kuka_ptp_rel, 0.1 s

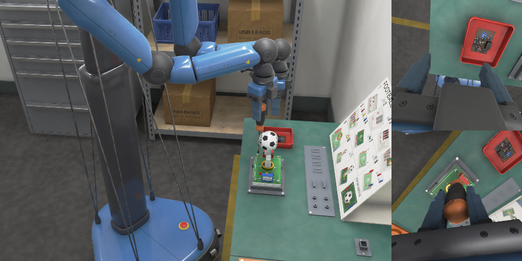R joints -52 32 69 0 -101 50, 419 210 212, 0 0 -100, -3 100 0, 33. L joints 36 -5 103 0 -98 0, 342 408 116, 0 0 -100, 59 -81 0, 84. Torso joints 832. Base. Camera 1123 -775 1045, -57 56 -60, 72 70 -3

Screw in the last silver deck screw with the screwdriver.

R: PTP_REL {A1 -0.01, A2 -0.03, A3 -0.02, A4 0.00, A5 0.08, A6 -13.00}
R: GRIP(0.0)
L: PTP_REL {A1 0.00, A2 0.03, A3 -0.05, A4 0.00, A5 0.01, A6 0.00}
